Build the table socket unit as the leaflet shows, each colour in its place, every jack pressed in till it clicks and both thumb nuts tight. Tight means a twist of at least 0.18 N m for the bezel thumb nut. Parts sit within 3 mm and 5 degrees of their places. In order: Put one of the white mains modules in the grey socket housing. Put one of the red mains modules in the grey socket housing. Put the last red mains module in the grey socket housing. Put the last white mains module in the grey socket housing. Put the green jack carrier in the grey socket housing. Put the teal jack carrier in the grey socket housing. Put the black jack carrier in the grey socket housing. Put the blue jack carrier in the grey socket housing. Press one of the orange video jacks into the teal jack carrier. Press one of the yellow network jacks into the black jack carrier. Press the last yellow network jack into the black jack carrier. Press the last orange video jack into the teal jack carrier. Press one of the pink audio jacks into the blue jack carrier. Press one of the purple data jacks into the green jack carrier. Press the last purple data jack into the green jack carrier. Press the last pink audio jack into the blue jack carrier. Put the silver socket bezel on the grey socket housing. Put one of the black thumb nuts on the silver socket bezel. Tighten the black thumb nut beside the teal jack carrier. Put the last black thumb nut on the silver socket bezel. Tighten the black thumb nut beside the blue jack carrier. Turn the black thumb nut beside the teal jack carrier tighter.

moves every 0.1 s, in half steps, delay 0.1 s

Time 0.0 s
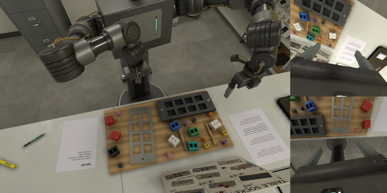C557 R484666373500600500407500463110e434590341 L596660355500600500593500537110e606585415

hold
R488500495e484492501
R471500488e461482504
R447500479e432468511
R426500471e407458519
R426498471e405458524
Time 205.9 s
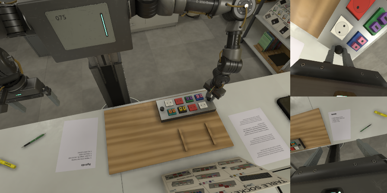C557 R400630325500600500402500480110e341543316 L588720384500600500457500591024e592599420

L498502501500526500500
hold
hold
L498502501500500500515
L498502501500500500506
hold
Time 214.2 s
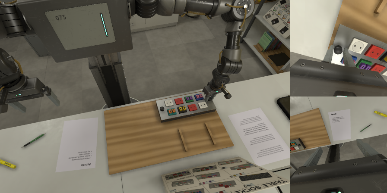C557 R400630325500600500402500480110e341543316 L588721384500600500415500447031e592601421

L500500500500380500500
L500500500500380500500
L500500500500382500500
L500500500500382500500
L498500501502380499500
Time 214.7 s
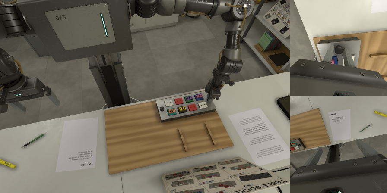C557 R400630325500600500402500480110e341543316 L588721384500600500509500400031e592601422

L499500503502378499500
L500500500500380500500
L499498498500382500500e501498496
L500498500500380500500
L499500498500378500500
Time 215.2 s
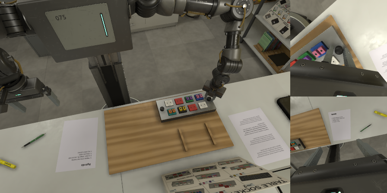C557 R400630325500600500402500480110e341543316 L587721384500600500593500463031e592602422

L501500502500380500500
L498500501500380500500
L500500500500380500500
L500500500500380500500
L500500500500380500500
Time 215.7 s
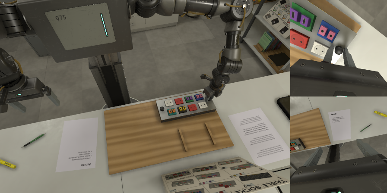C557 R400629325500600500402500480110e341543316 L588721384500600500575500566031e592603423

L500500500500408500487
L500500500500454500500
hold
hold
L498498501500526500500
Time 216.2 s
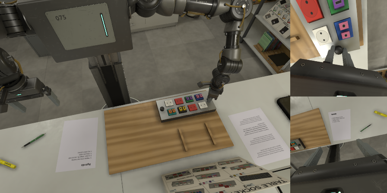C557 R400629325500600500402500480110e341543316 L588721384500600500530500595025e592603423

L498498501500572500500e501496496
L498498501500608500490
L498498501500620500500
L498498501500622500500
L498498501500620500500
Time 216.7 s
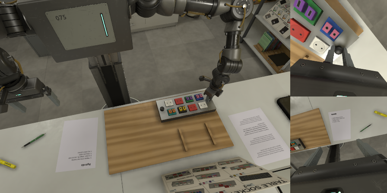C557 R400630325500600500402500480110e341543316 L588721384500600500583500555025e592602423

L498498501500620500500
L498498501500620500500e501494491
L498498501500620500500
L498498501500620500500
L498498501500622500500
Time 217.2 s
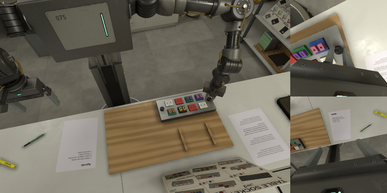C557 R400630325500600500402500480110e341543316 L588721384500600500588500452025e592601422

L498498501500622500500
L498498501500622500500
L498498501500620500500
L498498501500620500500
L498498501500620500500
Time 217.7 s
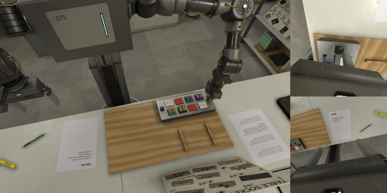C557 R400629325500600500402500480110e341543316 L588721384500600500496500400025e592601422

L498498501500620500500e501492491
L498498501500622500500
L498498501500620500500
L498498501500620500500
L498498501500620500500
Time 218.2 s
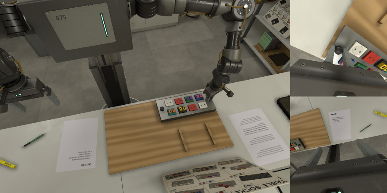C557 R400630325500600500402500480110e341543316 L588721384500600500409500459025e592601420

L498498501500620500500
L498498501500620500500
L498498501500620500500
L498498501500622500500
L498498501500622500500
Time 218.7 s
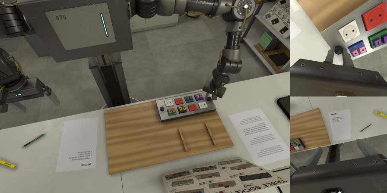C557 R400630325500600500402500480110e341543316 L588721384500600500429500571025e592600420

L498498501500592500500e501496496
L498498501500546500500
hold
hold
hold
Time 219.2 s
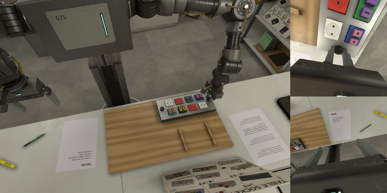C557 R400630325500600500402500480110e341543316 L588721384500600500476500597025e592600419

L498498501500500500515
L498498501500500500506
hold
hold
hold
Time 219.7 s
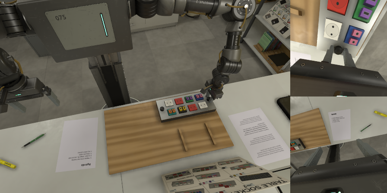C557 R400630325500600500402500480110e341543316 L587721384500600500476500597031e592600420

hold
L502500499500474500500
L500500500500426500500
L501500502500392500500
L500500500500380500500
L500500500500380500500
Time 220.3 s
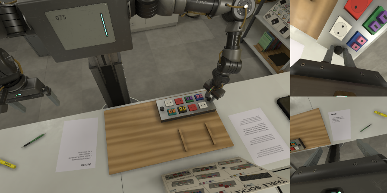C557 R400630325500600500402500480110e341543316 L588721384500600500428500569031e592601420

L500500500500380500500e501496502
L501500502500382500500
L500498500500380500500
L499500503500380500500
L498500501500380500500
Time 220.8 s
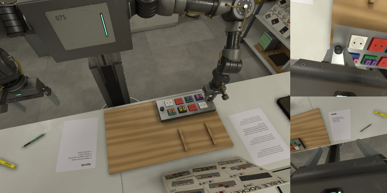C557 R400630325500600500402500480110e341543316 L588721384500600500403500477031e592601421

L499500498500380500500
L500500500500382500500
L500500500502380499500
L500498500502380499500e501498496
L500500500500380500500
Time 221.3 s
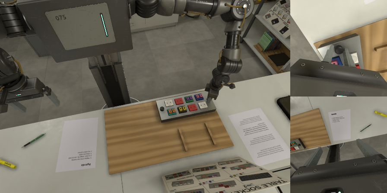C557 R400630325500600500402500480110e341543316 L587721384500600500487500401031e592601421

L500500500500382500500
L498500501500380500500
L500498500500380500500
L500500500500382500500
L500500500500380500500
